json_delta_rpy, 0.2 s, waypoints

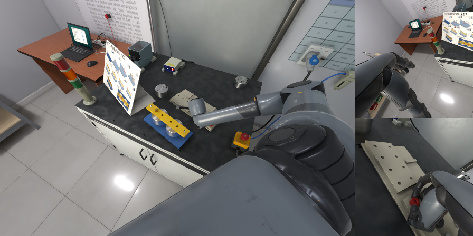R 509 -368 18, 2 -2 -100, 70 -72 3, 5, tips 17 31 106, 25 61 108, 6 44 68, -13 40 60. L 429 392 552, 0 0 -100, -100 0 0, 96, tips 17 13 122, 29 -106 123, 6 -107 125, -18 -107 121. Base. Head -28 54. Camera 114 -34 672, 51 -28 -81, -48 -88 0

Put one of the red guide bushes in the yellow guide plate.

{"right": {"position": {"x": -0.3, "y": -0.2, "z": -2.0}, "rotation": {"roll": 0.0, "pitch": 0.2, "yaw": 0.0}, "grip": 0.00, "thumb": {"thumb_x": 1.7, "thumb_y": 8.5, "thumb_z": -2.8}, "index": {"index_x": -1.0, "index_y": -8.7, "index_z": -4.2}, "middle": {"middle_x": 0.0, "middle_y": 0.0, "middle_z": -3.0}, "ring": {"ring_x": 0.0, "ring_y": 1.0, "ring_z": -2.0}}, "left": {"position": {"x": 0.5, "y": -0.3, "z": -0.1}}}
